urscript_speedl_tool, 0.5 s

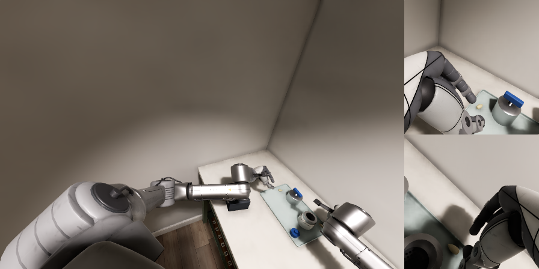R 572 684 265, 0 100 0, 86 0 51, 8, tips 17 33 122, 18 68 123, 7 47 80, -11 44 72. L 355 606 410, 68 68 -29, -39 0 -92, 11, tips 15 -31 134, 16 -69 135, 7 -47 80, -11 -43 71. Base. Camera 751, 0 59 81, 100 0 0

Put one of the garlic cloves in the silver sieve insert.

speedl(in_tool([0.004, 0.002, 0.070, 0.00, 0.00, 0.00]), a=5) # right
rq_move(235) # right
set_thumb([0.000, 0.000, 0.000]) # right
set_index([0.000, 0.000, 0.000]) # right
set_middle([0.000, 0.000, 0.000]) # right
set_ring([0.000, 0.000, 0.000]) # right
speedl(in_tool([0.000, 0.000, 0.000, 0.00, 0.00, 0.00]), a=5) # left
rq_move(223) # left
set_thumb([0.000, 0.000, 0.000]) # left
set_index([0.000, 0.000, 0.000]) # left
set_middle([-0.001, 0.000, 0.002]) # left
set_ring([0.000, 0.000, 0.000]) # left
set_base([0.000, 0.000, 0.000])
